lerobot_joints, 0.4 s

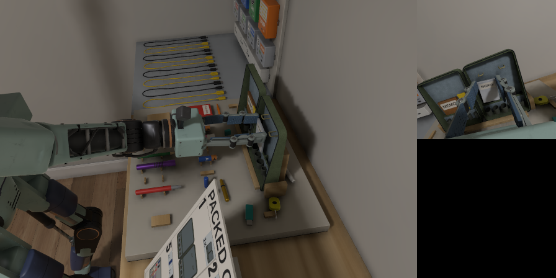R joints 61 75 54 125 -22 -62 135, 664 -55 157, 99 4 -12, 3 -99 -11, 49. Torso joints 409. Base. Camera 502 -567 618, 8 73 -68, 99 -15 -4
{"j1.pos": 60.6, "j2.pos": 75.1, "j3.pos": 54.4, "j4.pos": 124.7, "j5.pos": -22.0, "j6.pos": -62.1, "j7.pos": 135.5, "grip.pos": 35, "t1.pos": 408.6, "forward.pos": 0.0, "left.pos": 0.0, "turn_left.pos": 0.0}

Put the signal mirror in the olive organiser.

{"j1.pos": 59.0, "j2.pos": 76.0, "j3.pos": 54.3, "j4.pos": 122.7, "j5.pos": -21.8, "j6.pos": -61.8, "j7.pos": 135.1, "grip.pos": 32, "t1.pos": 408.6, "forward.pos": 0.0, "left.pos": -0.2, "turn_left.pos": 0.0}
